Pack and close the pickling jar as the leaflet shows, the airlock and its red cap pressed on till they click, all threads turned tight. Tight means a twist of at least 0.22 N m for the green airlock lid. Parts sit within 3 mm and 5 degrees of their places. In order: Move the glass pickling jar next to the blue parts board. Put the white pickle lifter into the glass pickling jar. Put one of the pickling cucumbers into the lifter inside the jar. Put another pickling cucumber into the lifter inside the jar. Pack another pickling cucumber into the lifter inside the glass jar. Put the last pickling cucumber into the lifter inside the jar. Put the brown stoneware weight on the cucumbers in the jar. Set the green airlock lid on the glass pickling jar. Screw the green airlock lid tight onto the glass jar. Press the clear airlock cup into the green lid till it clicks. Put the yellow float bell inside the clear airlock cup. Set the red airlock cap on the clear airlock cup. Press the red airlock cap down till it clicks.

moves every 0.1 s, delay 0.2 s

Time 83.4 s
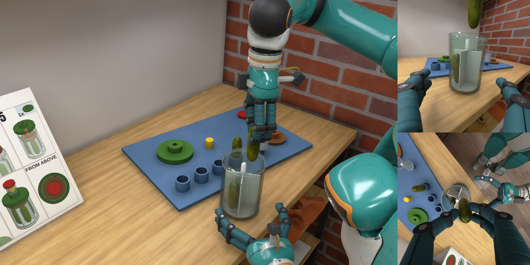C532 R531593403500600500519500402018t500483645i512516647m488519647e569544466 L532637388480503598598500520122t500570645i512431647m488431647e563638258

R499507502496500500500
R499514503492500500500
R500521504493500499500
R501526502496500500500
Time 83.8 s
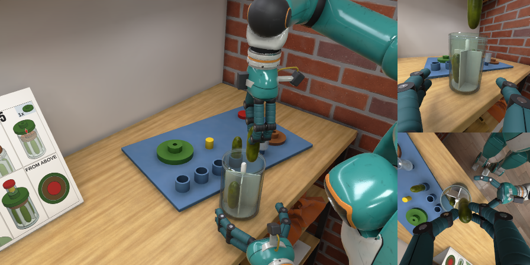C532 R530595403500600496519496402018t500483645i512516647m488519647e572547468 L532637388480503598598500520122t500570645i512431647m488431647e563638258

R500525500498500500500
R500521500 L500500499
R500518500
R500516500
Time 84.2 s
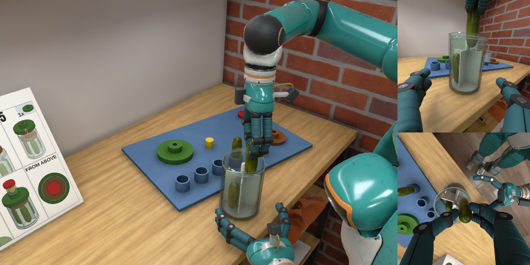C532 R531606404500600490519491402018t500483645i512516647m488519647e574553470 L532637388480503598598500520122t500570645i512431647m488431647e563637258

R500510500
hold
hold
Rt500504499m500496499
